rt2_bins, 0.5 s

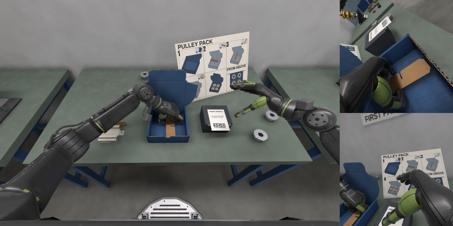R 462 -246 199, 23 77 -60, 94 0 35, 96, tips 15 -12 123, 21 106 124, 4 106 125, -13 107 122, -28 104 102. L 482 -4 13, 0 0 -100, -3 100 0, 23, tips 17 -20 107, 17 -72 108, 6 -45 63, -10 -43 56, -22 -42 51. Base. Head 0 52. Camera 98 -2 581, 62 0 -78, 0 -100 0

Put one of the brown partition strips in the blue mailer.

0 128 128 128 128 128 128 0 128 128 128 128 128 128 128 128 128 128 128 128 128 128 128 128 128 168 128 128 128 234 128 128 128 128 128 128 128 128 128 128 128 128 128 128 128 128 128 128 128 128
